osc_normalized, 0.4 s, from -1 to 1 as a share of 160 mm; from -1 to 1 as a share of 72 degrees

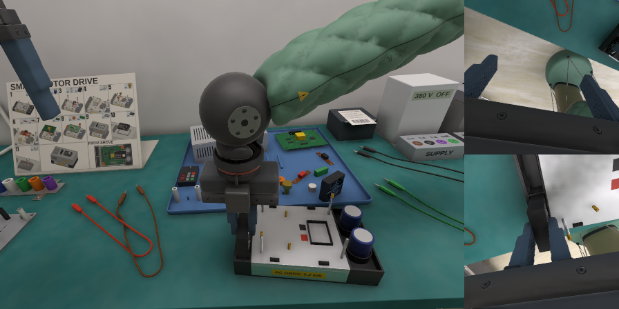R 540 189 941, -1 0 -100, -28 -96 0, 18. L 532 446 1183, 0 0 -100, 0 -100 0, 110. Camera 278 228 1251, 84 -10 -53, -16 -98 -7

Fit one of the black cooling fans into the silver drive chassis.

[0.005, -0.002, -0.156, 0.000, 0.000, 0.000, 1.00, 0.000, 0.000, 0.000, 0.000, 0.000, 0.000, -1.00]
